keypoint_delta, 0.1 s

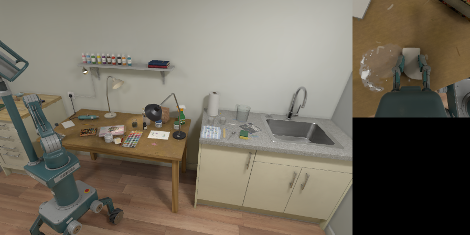R -1097 1030 1547, 36 68 63, 87 -1 -49, 29. Base. Camera 1806, 0 47 88, 100 -1 0

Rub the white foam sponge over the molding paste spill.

R500500500503500498495500502 B500500500
